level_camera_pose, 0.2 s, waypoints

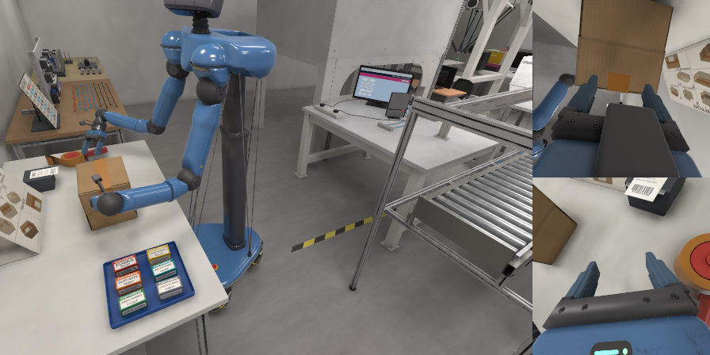R -918 759 1376, -12 69 -71, -94 14 30, 82. L -583 688 888, -50 45 74, -84 -2 -55, 82. Base. Camera 870, 3 53 85, 100 -6 0
R271690594488569429406514530082 L354672472450545574416498445082 B500500500

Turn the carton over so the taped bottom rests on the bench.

R280689583502558419402516508082 L353683473450527582415499448082
